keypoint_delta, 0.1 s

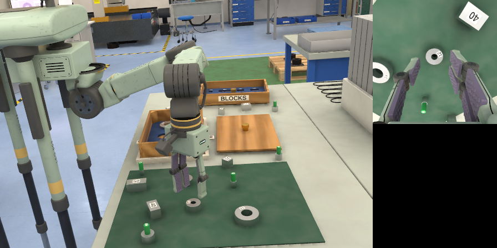R -24 443 715, 0 100 0, -75 0 67, 48. Base. Camera 1357, -3 38 93, 100 8 0

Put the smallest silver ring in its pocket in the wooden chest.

R501520500 B500500500
